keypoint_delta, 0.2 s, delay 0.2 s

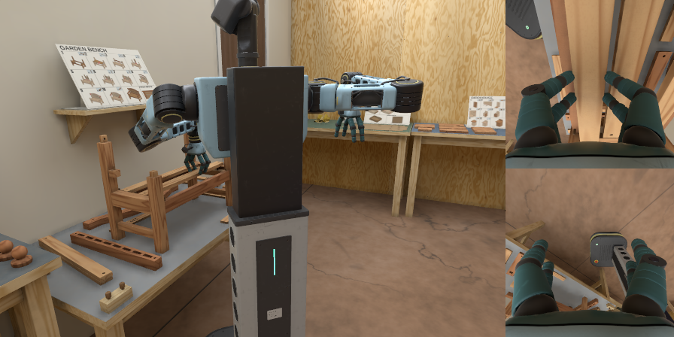R 389 238 1298, 0 100 0, 28 0 -96, 112, tips 19 -66 131, 19 66 131, -19 66 131, -19 -66 131. L -266 403 1424, 0 100 0, -88 0 47, 38, tips 19 27 130, 19 -28 131, -19 -28 131, -19 27 131. Base. Camera 648, -1 27 96, 100 3 0

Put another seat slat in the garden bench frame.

R500500500500500500500500500t500500500i500500500m500500500r500500500 L531503483516501492490500506t500476491i500538481m500538482r500463482 B500500500
